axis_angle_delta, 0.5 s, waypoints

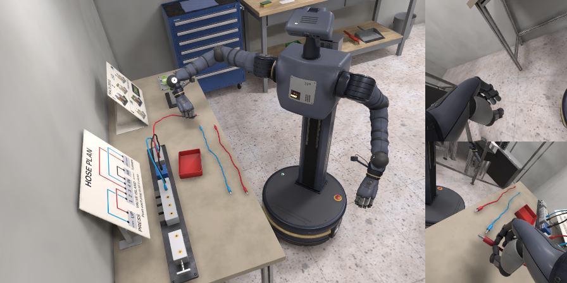R 318 -555 901, -2 0 -100, 38 93 0, 0, tips 18 37 107, 19 52 108, 6 43 68, -10 40 60, -21 40 55. L 201 363 659, 0 0 -100, -100 0 0, 15, tips 15 -32 124, 21 -62 125, 4 -62 126, -12 -63 122, -28 -65 109. Base. Camera 1255 518 1936, -53 -53 -66, -61 78 -13

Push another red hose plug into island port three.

right position: 7.7 8.6 2.5; rotation: -0.34 -0.71 -0.61 16.1; thumb: 0.2 1.8 -1.1; index: 0.3 -1.6 -1.1; middle: 0.0 0.1 -0.5; ring: 0.0 0.1 -0.4; little: 0.0 0.1 -0.3
left position: 0.0 0.1 0.0; gripper: 1.5; thumb: 0.0 0.1 0.1; index: 0.0 0.0 0.0; middle: 0.0 0.0 0.0; ring: 0.0 0.0 0.0; little: 0.0 0.0 0.0
base: 0.0 0.0 0.0
